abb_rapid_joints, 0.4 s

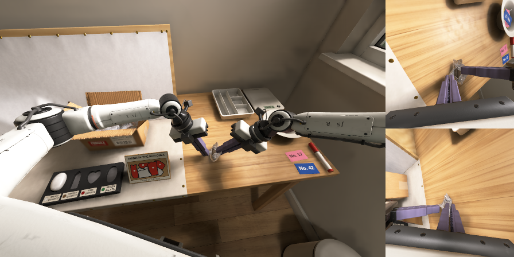R joints 94 26 -124 87 -50 32 34, 492 -6 30, 1 57 -82, -1 -82 -57, 5. L joints 63 38 -78 98 -99 63 62, 470 54 28, 6 -46 -88, 11 -88 47, 2. Torso joints 303. Base. Head 15 48. Camera 145 20 529, 65 17 -74, 26 -97 0
T_ROB_R: MoveAbsJ [94.5,25.7,-124.0,86.8,-49.7,31.8,34.1], vmax, fine, tool0;
T_ROB_R: g_MoveTo 5.5;
T_ROB_L: MoveAbsJ [63.3,38.2,-78.1,98.1,-98.6,62.8,62.1], vmax, fine, tool0;
T_ROB_L: g_MoveTo 1.6;
Set_torso [302.6];
Set_base [0.0,0.0,0.0];
Set_head [15.0,47.9];

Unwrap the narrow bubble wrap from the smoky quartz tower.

T_ROB_R: MoveAbsJ [93.3,28.8,-123.2,85.6,-49.3,34.5,30.5], vmax, fine, tool0;
T_ROB_R: g_MoveTo 0.4;
T_ROB_L: MoveAbsJ [63.1,38.4,-78.2,98.5,-98.9,62.7,62.4], vmax, fine, tool0;
T_ROB_L: g_MoveTo 1.1;
